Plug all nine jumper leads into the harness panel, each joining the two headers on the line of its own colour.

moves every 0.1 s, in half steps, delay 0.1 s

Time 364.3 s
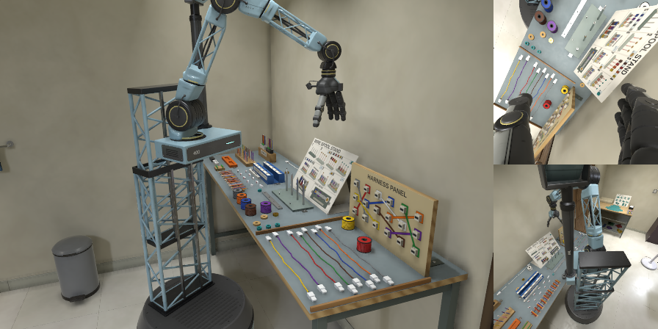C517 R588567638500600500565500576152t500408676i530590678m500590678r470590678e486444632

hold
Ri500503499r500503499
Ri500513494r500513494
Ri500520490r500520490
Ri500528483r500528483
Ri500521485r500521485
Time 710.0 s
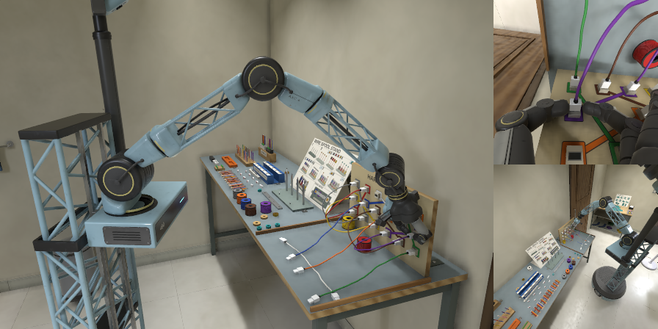C517 R635645519540589520462496593024t500477658i530625656m500524660r470628654e515514506

R476506494500504500500t500499500m500498500r500496504
R472508493500506500500t500501500m500497500r500497503
R474506493500506500500t500501500
R483502495
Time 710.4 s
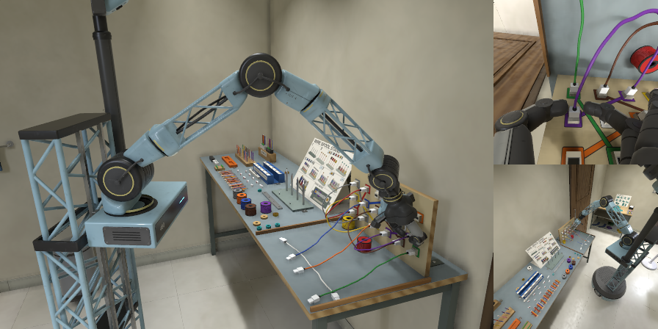C517 R630647517541589518466496594023t500476658i530625657m500522660r470625657e513511506

Rm500499500
R500500500
hold
Rt500501500m500499500
Rt500505500m500495500
R499500498
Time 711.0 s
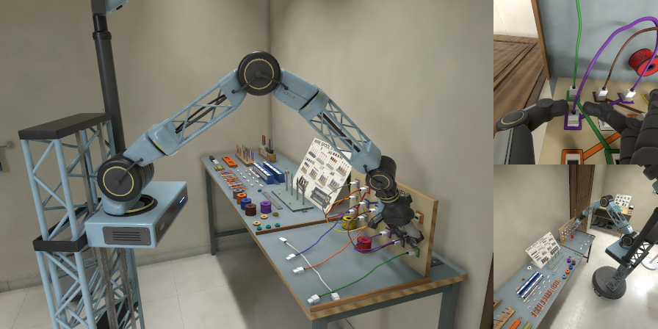C517 R629647517541589518466496594021t500477658i530625657m500521660r470625657e513510506

Rm500495500
Rt500504500m500495500
R500498500m500495500
R503498501t500504499m500495500
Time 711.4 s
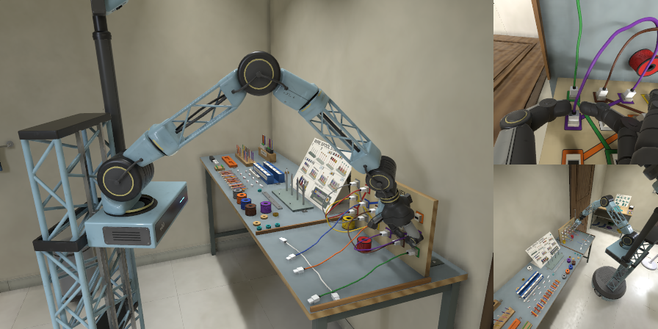C517 R629647517541589518466496594011t500481658i530625657m500515660r470625657e513510506

R504500500t500504499m500495500
R505500502t500504499m500495500
R510500505t500504500m500495500
R515498505t500503498i500499501m500493496r500499501
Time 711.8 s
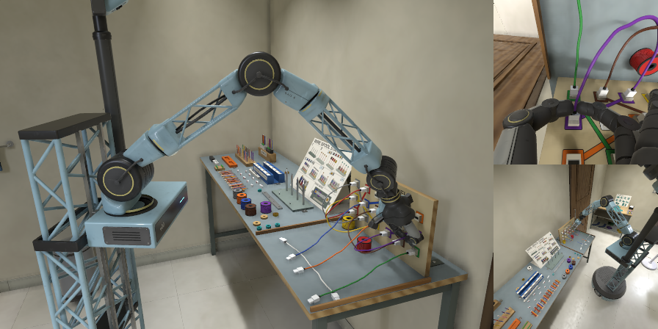C517 R630647517541589518466496594002t500485658i530625657m500510660r470625657e513511507

R518498508t500513492i500494505m500478485r500496504
R523498511t500522484i500493506m500466472r500493506
R523498511t500524483i500492506m500463468r500492507
R526496512i500492506m500464470r500491507
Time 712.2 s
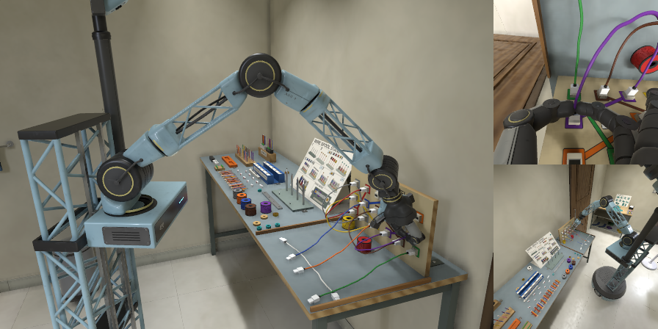C517 R631647517541589518466496594000t500487656i530620661m500508658r470621661e514512507

R528494511t500521486i500492506m500465472r500493505
R528492513i500492505r500494504
R529492515i500492505r500495504
Ri500492505r500494504
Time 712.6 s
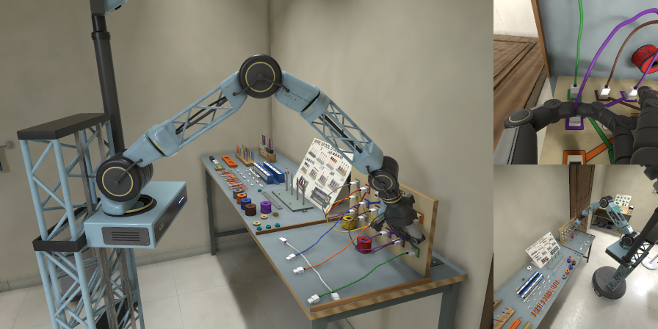C517 R631647517542589518467496594000t500489654i530609669m500508657r470610669e514512507

Ri500492505
Ri500492505
R528492511i500494503r500499500
R517496506t500514492i500503498m500474482r500505497
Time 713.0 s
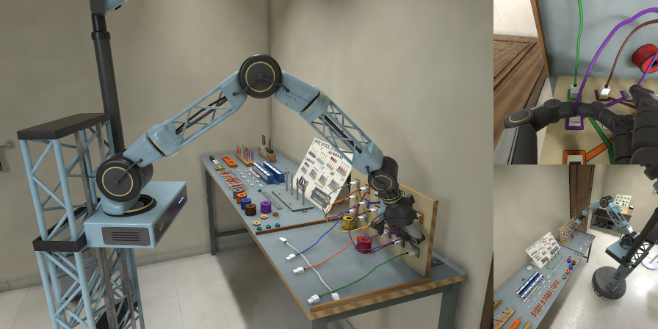C517 R631647517542589518467496594000t500489654i530600674m500508657r470605672e514512507

R507498502t500500499i500515491m500495496r500511492
R502498499t500490503i500522485m500510502r500512491
R497494499t500489503i500520485m500513502
R493482498t500489503m500514502r500508494
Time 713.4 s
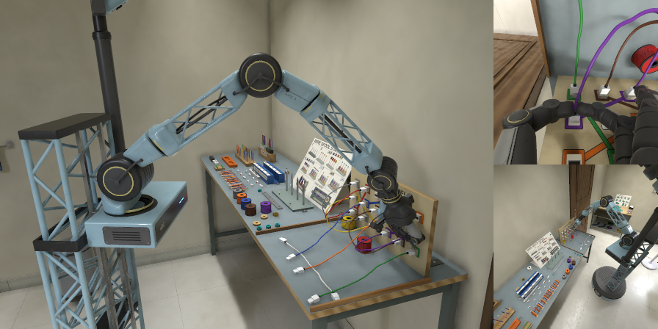C517 R631647517542589518466497594006t500484656i530616664m500513658r470612668e514511506

R485468493499502503500t500494502m500507502
R467450485499510503500t500498501m500501501
R446444480500520504500r500505496
R419462472498534507500t500501500r500505495e447434554
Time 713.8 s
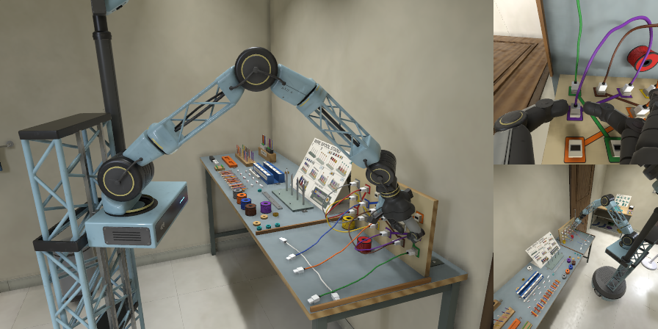C517 R626639515542589516471497596022t500476658i530624657m500522660r470619662e507502509

R401490462499548509500r500505495e450444572
R392508457500554511500r500505496
R389510454500556511500r500503497
R388510452500556511500r500505496
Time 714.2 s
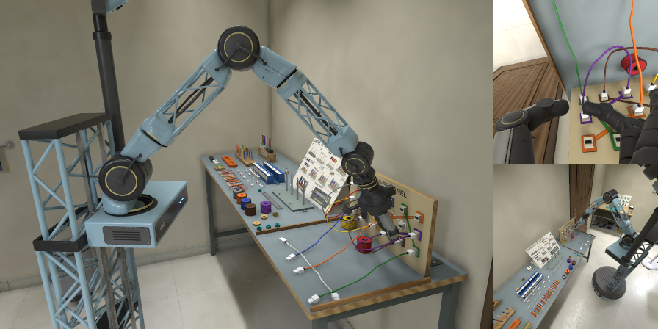C517 R609637508540591504500495600021t500477658i530624657m500521660r470620661e499493518

R389512454500558511500r500502498
R389512454502558510500
R389514454502556510500e472492568
R389520454503556509500e480498561
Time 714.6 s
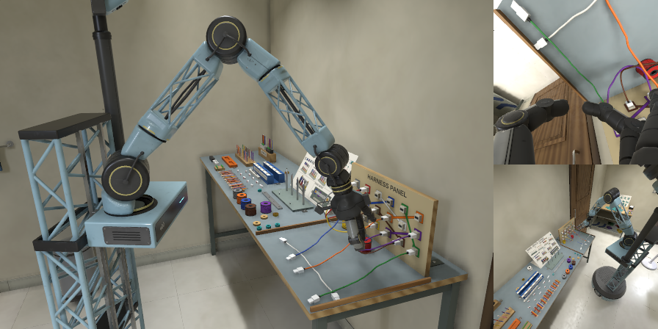C517 R585639498533594491540495592021t500477658i530624657m500521660r470624657e490487531

R394528456503554509500
R403550457503550509500
R413572462505544507500
R434586471504534505500
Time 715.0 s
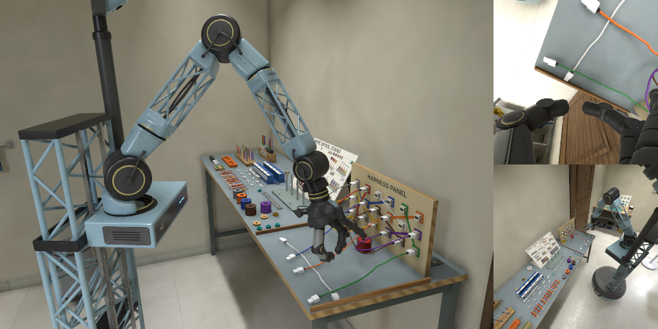C517 R561647488522596483575495566021t500477658i530624657m500521660r470624657e490489537

R452580479501524504500
R467562487501516504500
R478540493501510502500
R488520496
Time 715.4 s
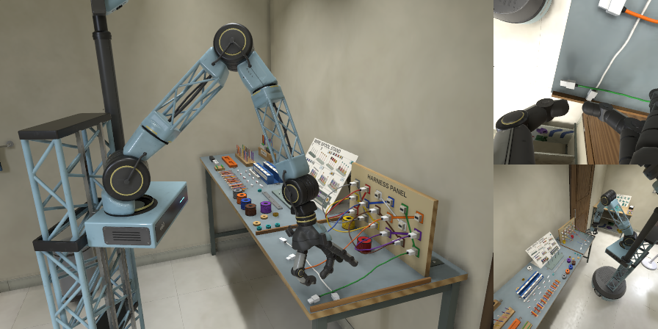C517 R551662484517597481585496553021t500477658i530624657m500521660r470624657e498495532

hold
hold
hold
R500512500502506499500
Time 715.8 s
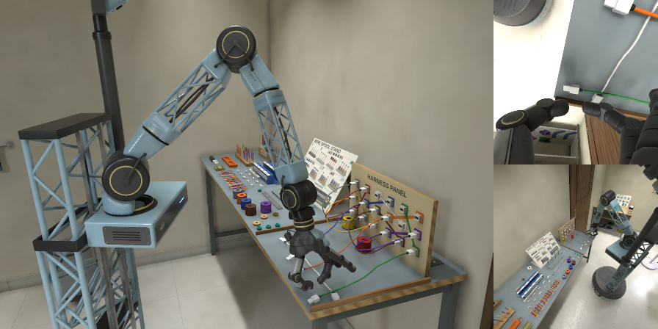C517 R550664484516597481585496552021t500477658i530624657m500521660r470624657e498495532

R499526498502512499500
R499542498501516502500e531536514
R499548498500516500500e535542513
R501542497500510500500e529532498
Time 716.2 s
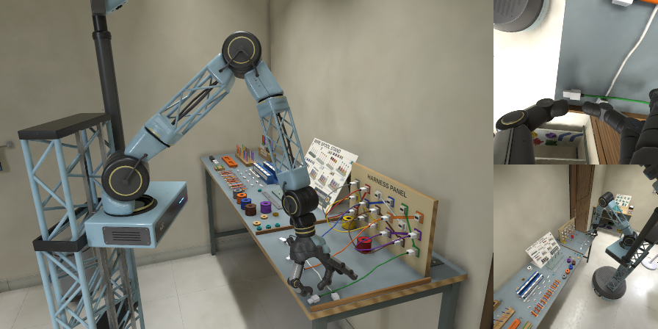C517 R550670483514597481590496544021t500477658i530624657m500521660r470624657e502499532

R500530496e520520484
R501514497e510508486
hold
R500508500
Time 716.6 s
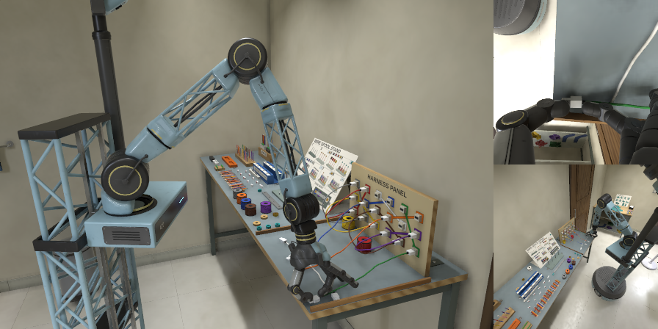C517 R551675483514597480591496542019t500478656i530624657m500521659r470624657e506503532

Rt500499502
Rt500500502m500499501
Rt500503502m500496501
hold
Rt500503502m500496501
Rt500502501m500496501
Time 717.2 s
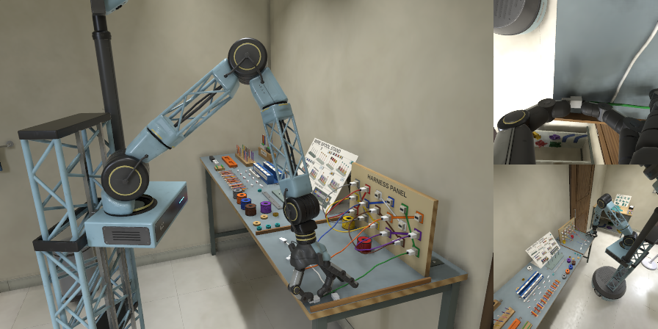C517 R550675483514597480591496542013t500481657i530624657m500517659r470624657e506503532

Rt500502499i500499501m500493497r500499501
Rt500511493i500496503m500478486r500494505
Rt500520487i500494505m500466474r500493506
Rt500523485i500492506m500463471r500492506
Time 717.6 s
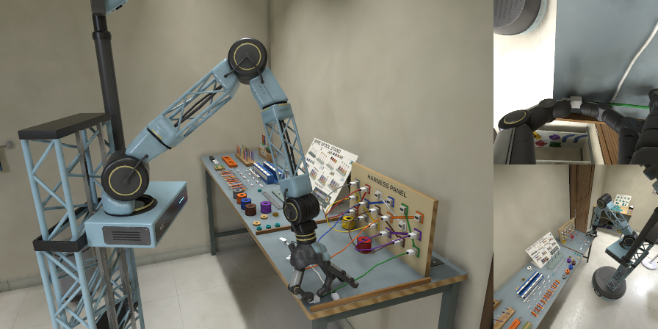C517 R551675483514597480591496542013t500481656i530622659m500517659r470621660e506504532

Rt500524485i500492506m500462471r500492506
Ri500492506r500492506
Ri500492505m500461470r500492505
R501508502i500492505r500492505
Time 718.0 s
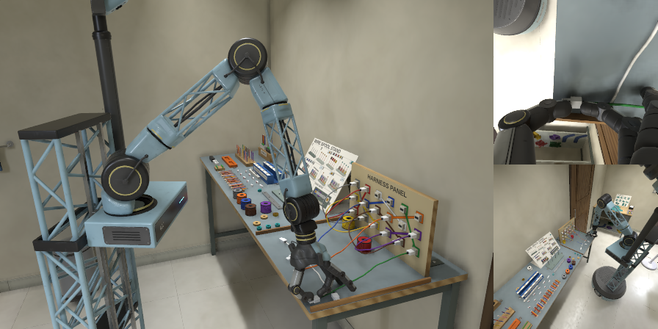C517 R550675483514597480591496542013t500482656i530613666m500518660r470612667e506503532

R498508511500506500500i500492505r500492505
R495508525500510500500i500493504r500492505
R490510542500514500500i500493504r500492505
R486510550498518501500i500493504r500494503
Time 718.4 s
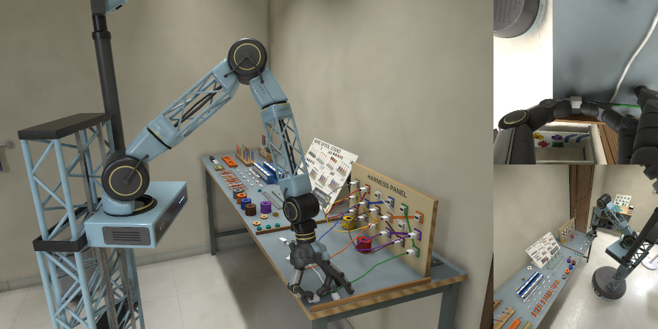C517 R550674485513597480592495538012t500481657i530607669m500517660r470603672e505504535

R486510554499520503500
R487510558499520503500
R489510555499520503500i500494504r500498501
R490510553499518503500
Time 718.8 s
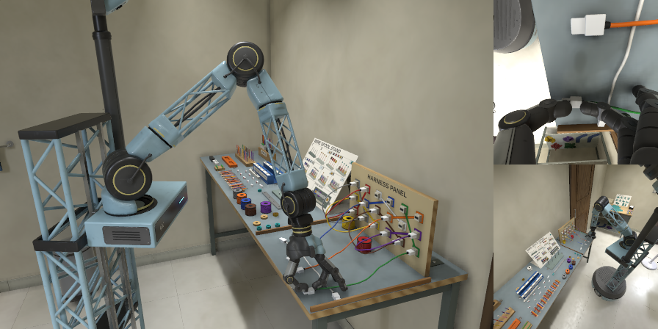C517 R548674496511597478597494522012t500481657i530605671m500517660r470597675e501507555

R491510546499516503500i500493504r500498501
R492510537499512503500i500491504
R496510523
R496510512498500505500
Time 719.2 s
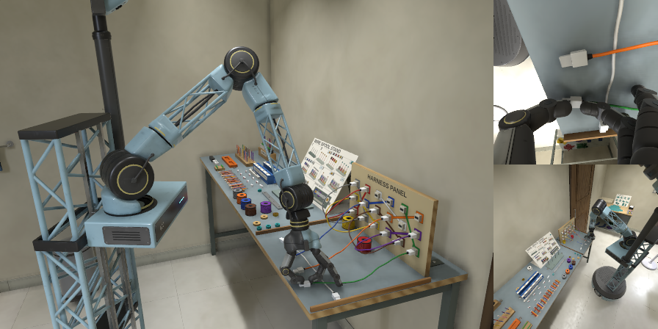C517 R546674503509597477599493512012t500482657i530603672m500517660r470595676e498510564

hold
Ri500495503r500499500
Rt500518488i500497502m500469478
Rt500507497i500499501m500488494r500501500
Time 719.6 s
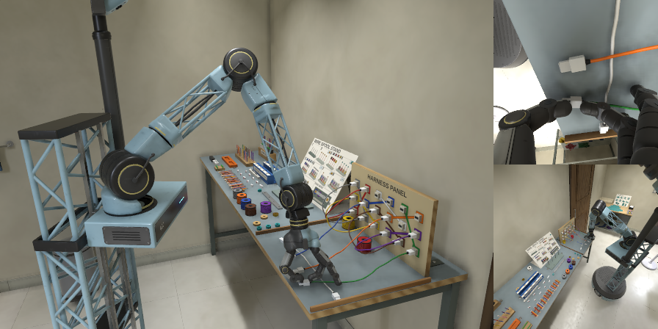C517 R546674504509597477599493511012t500482657i530603672m500517661r470595677e498510566

R497508503t500499500i500499500m500499500r500501500e500520523
Ri500499500m500501500
R499506503t500498500
R499502503m500502500
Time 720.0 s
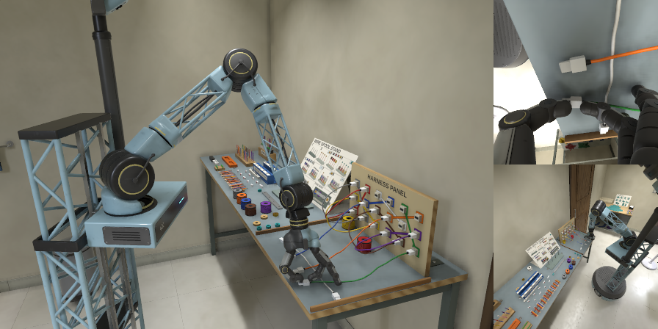C517 R546674504509597477599494511013t500481657i530604671m500517660r470596676e497511567

R498496501t500496500m500504500
R498482501t500494500i500502499m500506500r500509495
R500462500t500495501i500512493m500504500r500516491
R505432496t500497501r500520487
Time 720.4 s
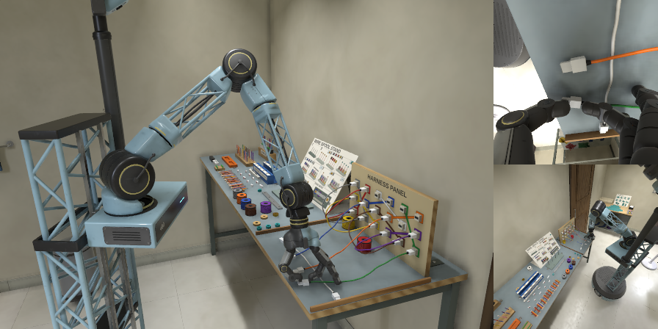C517 R546673504508597477599495512020t500478657i530604671m500521660r470597676e496511569

R511410490496498501500t500499501i500514491r500516489e448468532
R528396477491494499500i500509493r500513490e447474537
R546394462487492499500i500507495r500509493e459484532
R563406447483488495500r500506495e479500523
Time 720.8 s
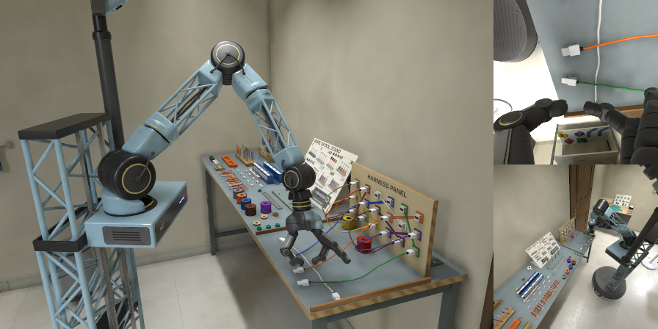C517 R550653501509596473599495515025t500475658i530621660m500523660r470620661e484503575

R571436438479486495500e504518516
R563504445482488496500i500501499e538542505
R549570459486492497500i500501499e564562493
R527604475490494497500e566566488
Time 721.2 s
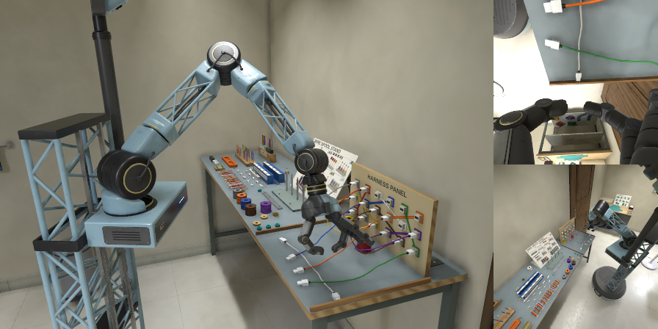C517 R563646490514592463597495524025t500475658i530624657m500523660r470624657e491510576

R509602490e556554484
R501576497e539536485
R499552498e527522486
R500526500e513508489
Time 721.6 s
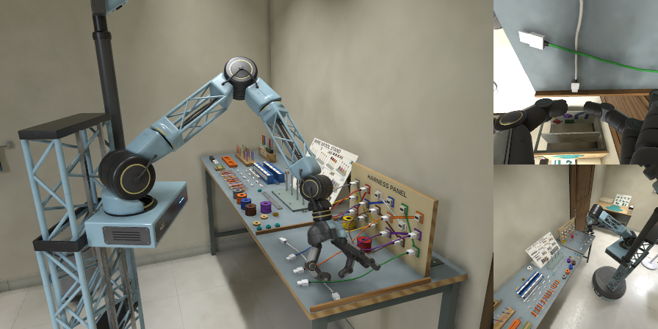C517 R566663487515591460597495526025t500475658i530624657m500523660r470624657e499519574

Re504500494
hold
hold
R499514498500498500500
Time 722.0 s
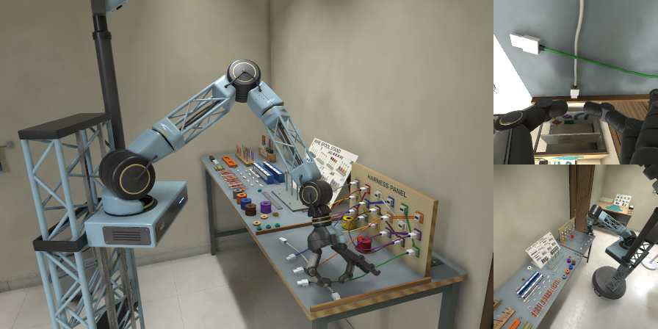C517 R566666487516591460597495526025t500475658i530624657m500523660r470624657e500520573

R500530496500496500500
R502544495500496500500
R502544495
R500536496
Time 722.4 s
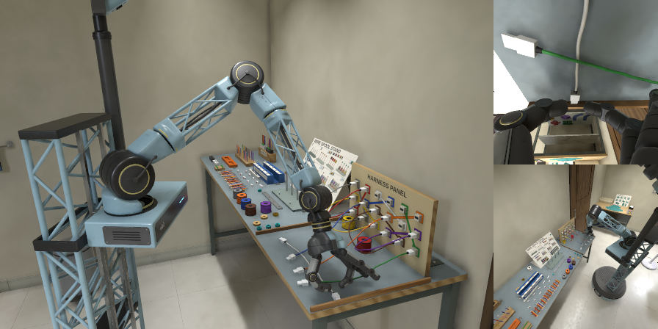C517 R566673487516590461596495528025t500475658i530624657m500523660r470624657e505523569

R500526496
R501514497
hold
Rt500499502m500499500
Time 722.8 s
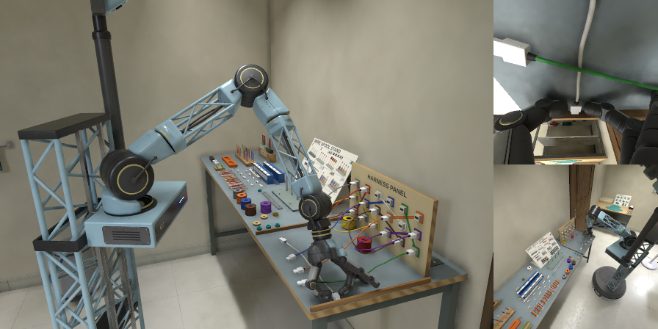C517 R566676486517590461596495528024t500476656i530626656m500523660r470624657e507524567

hold
Rt500500502m500498500
R503510501t500503502m500495500
R503512501m500495500
Rm500495500
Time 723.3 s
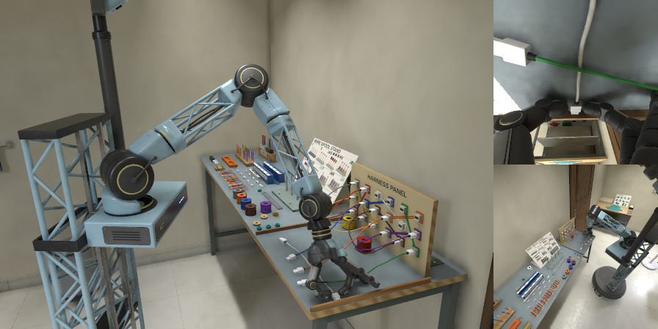C517 R566676486516591461596495528020t500476656i530626656m500520660r470624657e507524567

Rt500503502m500495500
Rm500495500
Rt500499501m500499499
R504512500t500509497i500495505m500484491r500497503
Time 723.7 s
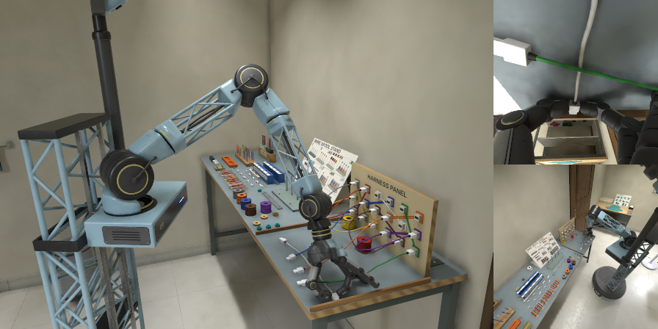C517 R566676486516591461596495528015t500478657i530626656m500516661r470624657e507524567

Rt500518490i500493506m500470479r500493506
R504508500t500525486m500463470r500493506
R503504501i500493506m500464471r500492506
R500492500500500500500t500525486i500493506r500492506
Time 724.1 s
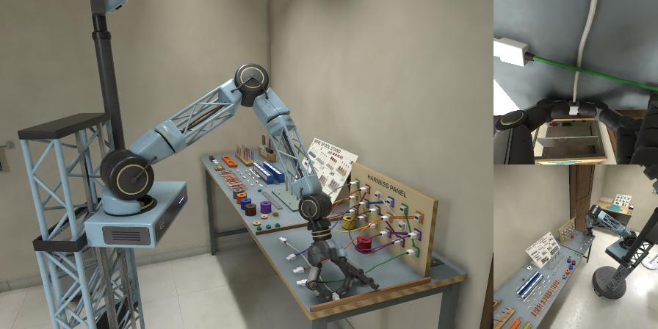C517 R566676486517591461596494528012t500478656i530624657m500513659r470619662e507523566

R500478500t500525485i500493506m500463470r500492506
R499462498i500492506m500462469r500492505e479490525
R500456500t500522487i500492506m500465473r500492505e476488528
R500460500t500519489i500492506m500468477r500492505e478486521
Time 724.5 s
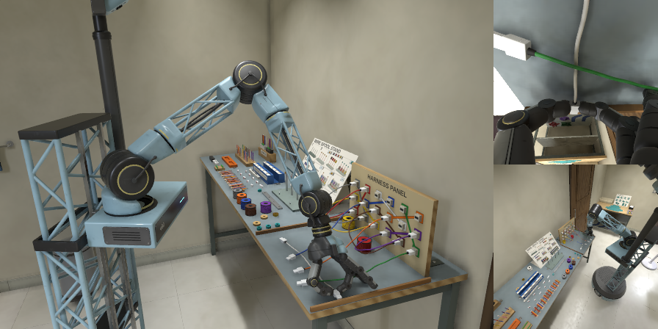C517 R566672486517591462596494528011t500480657i530617663m500514660r470610669e504521567

R499470498t500517491i500492505m500472482r500492505e484488514
R500482500t500514493i500492505m500476486r500491505e492494507
Rt500512494i500492505m500478487r500495503e497498503
Ri500492505r500498501
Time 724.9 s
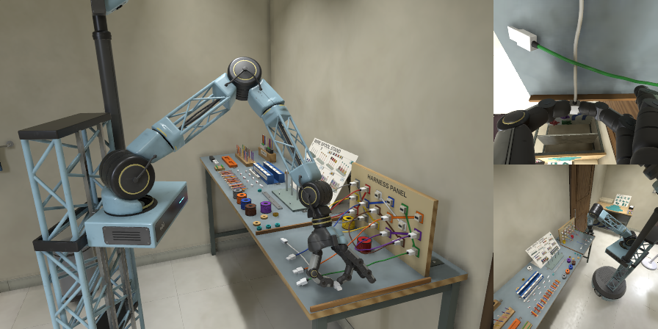C517 R566665486517591461596494528011t500480657i530606671m500514660r470598675e501518570

Ri500492504
Rt500513494i500496502r500502499
Ri500509494r500508495
Ri500523484r500519487
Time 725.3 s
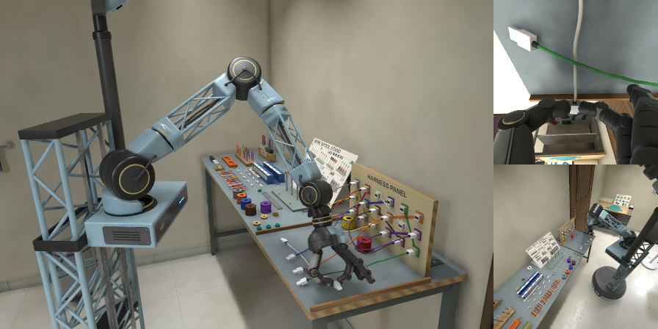C517 R566665486517591461596494528011t500480657i530598675m500514660r470598676e501518570

Ri500523484r500521485
Ri500517487r500521484
Ri500509493
hold
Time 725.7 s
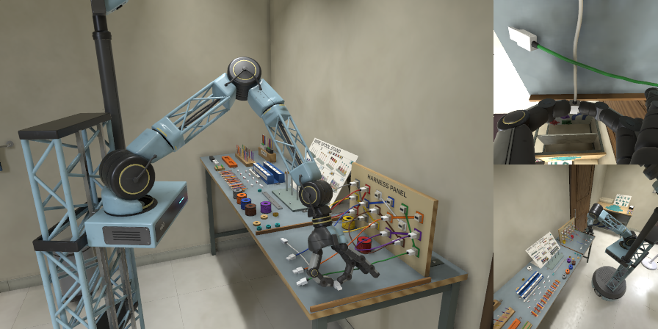C517 R566666486517591461596494528011t500480657i530623658m500514660r470623659e501518570

hold
hold
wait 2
R518500496500498500500
R540498494
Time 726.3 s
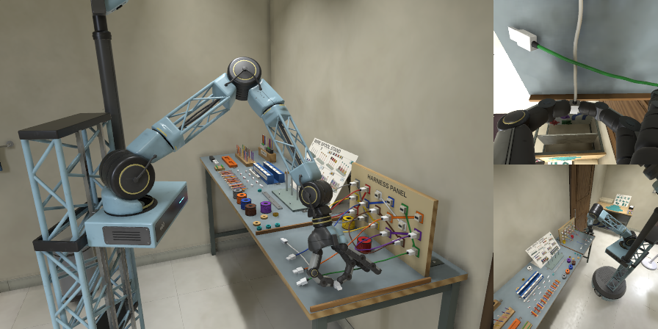C517 R567666486517591461596494528011t500480657i530626656m500514660r470626655e501518570

R568498488498496501500
R589496486498494501500
R603494479497494499500
R608490469497494499500e540552481
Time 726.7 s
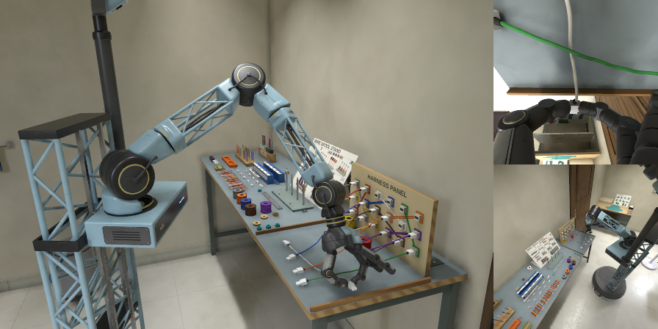C517 R582665484518590461595495531011t500480657i530626656m500514660r470626655e507527569

R606488459499494498500e543550467
R606484446499494498500
R600480431499494498500
R595474422499494496500
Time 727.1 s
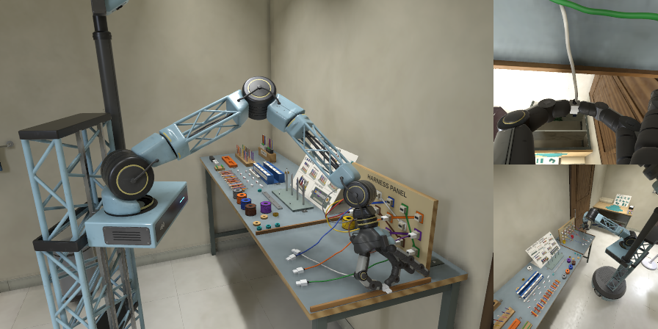C517 R602663476519590460594496535011t500480657i530626656m500514660r470626655e515536563

R586468415499494496500
R580460411e537524420
R569454404e532522420
R560450403499498498500
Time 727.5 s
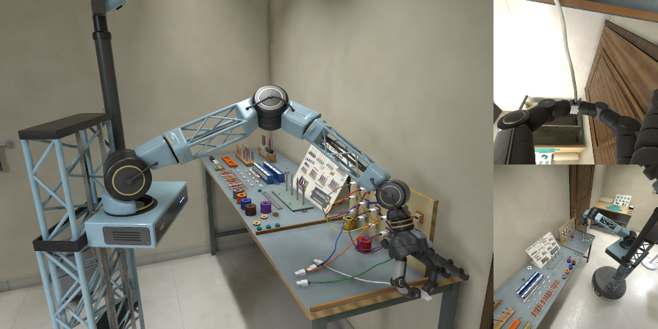C517 R621656459521589460593495538011t500480657i530626656m500514660r470626655e523542547

R551448407
R542454416
R531466439
R520476461
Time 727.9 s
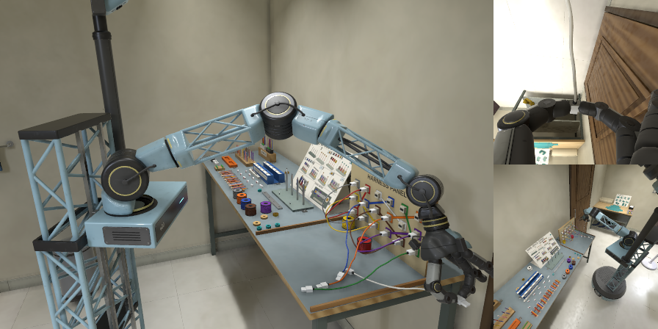C517 R633645438521589460592496538011t500480657i530626656m500514660r470626655e529545527

R510486481
hold
hold
R499500503
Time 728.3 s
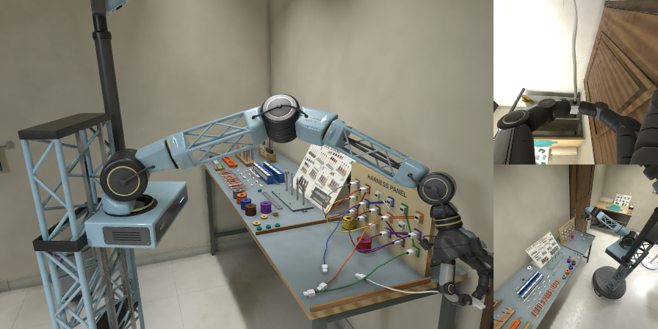C517 R635643434521589460592495538011t500480657i530626656m500514660r470626655e529546524

hold
hold
hold
hold
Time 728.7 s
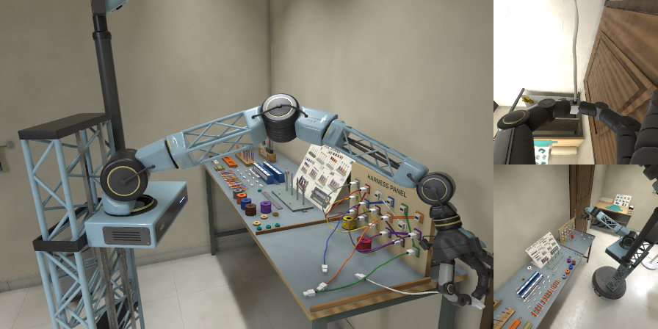C517 R635643434522589460592495538011t500480657i530626656m500514660r470626655e529545524

R504514500500498500500
R509530501
R515554499499496498500
R522570501497494499500e514554493
